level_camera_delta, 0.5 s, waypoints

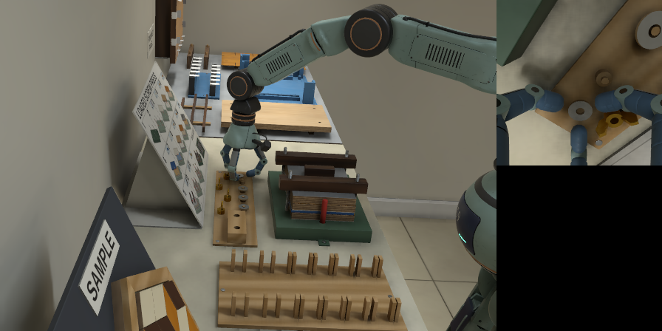R 20 674 1488, -1 100 -2, -98 -1 -20, 36, tips 0 -26 133, 22 13 133, -23 13 132. Base. Camera 671, 3 40 92, 100 -7 0

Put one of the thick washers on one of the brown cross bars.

R500501499500500500484t500507500i492495500m508496500
